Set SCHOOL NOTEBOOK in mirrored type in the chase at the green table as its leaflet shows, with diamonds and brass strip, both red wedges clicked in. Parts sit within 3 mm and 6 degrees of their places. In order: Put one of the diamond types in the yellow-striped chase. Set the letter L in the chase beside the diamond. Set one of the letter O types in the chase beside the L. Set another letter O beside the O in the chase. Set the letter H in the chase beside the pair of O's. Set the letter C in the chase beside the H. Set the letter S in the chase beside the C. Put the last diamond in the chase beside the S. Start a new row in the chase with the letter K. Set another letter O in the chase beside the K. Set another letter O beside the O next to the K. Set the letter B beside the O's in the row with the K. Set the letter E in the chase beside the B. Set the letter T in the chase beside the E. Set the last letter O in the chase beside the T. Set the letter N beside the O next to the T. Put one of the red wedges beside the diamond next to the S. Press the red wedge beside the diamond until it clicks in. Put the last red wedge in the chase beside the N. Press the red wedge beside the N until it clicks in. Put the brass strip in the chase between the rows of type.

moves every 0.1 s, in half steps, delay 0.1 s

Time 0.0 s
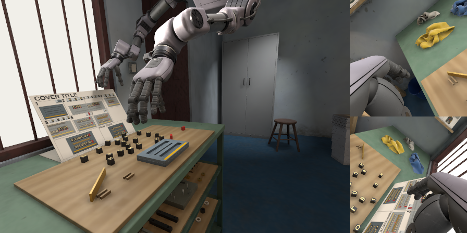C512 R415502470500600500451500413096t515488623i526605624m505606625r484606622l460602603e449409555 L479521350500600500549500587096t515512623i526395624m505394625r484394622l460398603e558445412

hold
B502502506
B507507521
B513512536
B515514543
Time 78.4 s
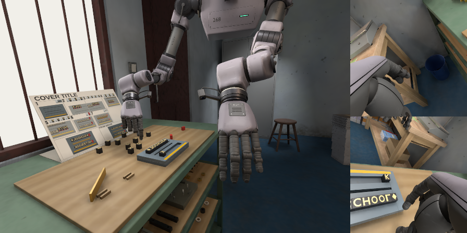C512 R455553406500600501518501402017t515524625i522569626m505543574r489540566l473537559e481489499 L524549335500600500525500597096t515512623i526395624m505394625r484394622l460398603e584473416

R421534565498558501500
R448534544498538501500
R470528523500520503500
R487518510501508502500
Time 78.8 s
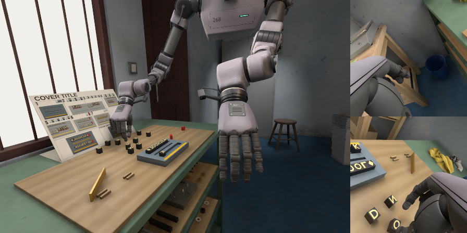C512 R441558417500600500482500402017t515524625i522569626m505543574r489540566l473537559e477484511 L524549335500600500525500597096t515512623i526395624m505394625r484394622l460398603e584473416

hold
hold
hold
R504512499498502501500
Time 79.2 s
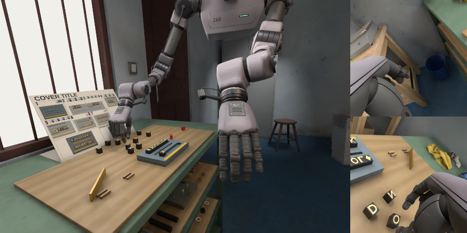C512 R440560418500600500480500402017t515524625i522569626m505543574r489540566l473537559e477485510 L524549335500600500525500597096t515512623i526395624m505394625r484394622l460398603e584473416

R509524498
R509526498500502500500
R502522499t500502500i500498500
R499516498t500506500i500495500
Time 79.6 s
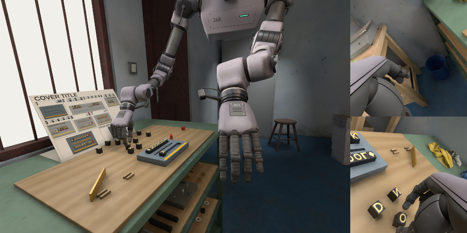C512 R441564418500600500478500402017t515524625i522569626m505543574r489540566l473537559e480486509 L524549335500600500525500597096t515512623i526395624m505394625r484394622l460398603e584473416

R500510500i500495500
R500504500t500505500i500495500
Rt500505500i500495500
Ri500495500
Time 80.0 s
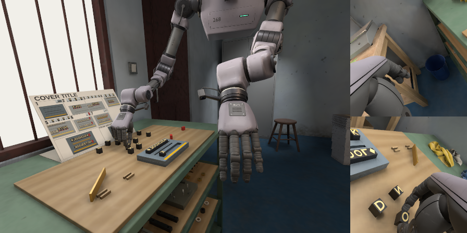C512 R441566418500600500478500402008t515530625i522563626m505543574r489540566l473537559e481487507 L524549335500600500525500597096t515512623i526395624m505394625r484394622l460398603e584473416

Rt500502499i500497499
Rt500507497i499493497m500500499r500500499l500501499
Rt501512496i499489495m500500497r500500497l500500497
Rt501513496i499488496
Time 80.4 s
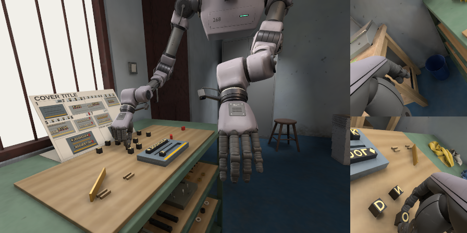C512 R441566418500600500478500402006t515531624i522561625m505543574r489540565l473538559e481487507 L524549335500600500525500597096t515512623i526395624m505394625r484394622l460398603e584473416

R500498500t502513497m500500497r500500497l500500498
R500484500m500500497r500500497l500500498
R500468500t503512497m500500497l500500498
R503452498500498500500m500500497r500500497l500500498
